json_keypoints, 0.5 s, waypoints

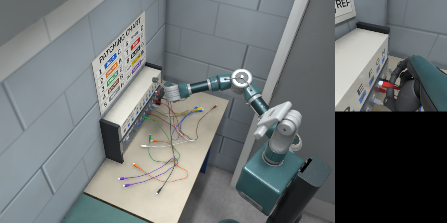R 741 -91 212, 52 12 -84, 34 -94 8, 0, tips 18 35 106, 20 56 108, 7 45 63, -10 43 56, -22 42 51. Base. Camera -102 791 1345, 46 -52 -72, -72 -69 4
{"arm": {"points": [677.8, -105.3, 313.3, 737.2, -81.4, 211.4, 744.2, -100.3, 213.0], "thumb": [17.8, 35.4, 106.4], "index": [19.8, 55.9, 107.6], "middle": [6.7, 45.2, 62.8], "ring": [-10.5, 43.1, 56.0], "little": [-21.9, 41.6, 50.9]}, "base": [0.0, 0.0, 0.000]}

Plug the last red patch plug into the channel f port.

{"arm": {"points": [684.6, -104.1, 312.5, 743.0, -81.2, 209.7, 749.4, -100.1, 211.1], "thumb": [19.1, 41.7, 103.3], "index": [19.8, 50.9, 104.6], "middle": [6.7, 44.5, 62.6], "ring": [-10.7, 43.4, 55.8], "little": [-21.5, 41.6, 50.9]}}
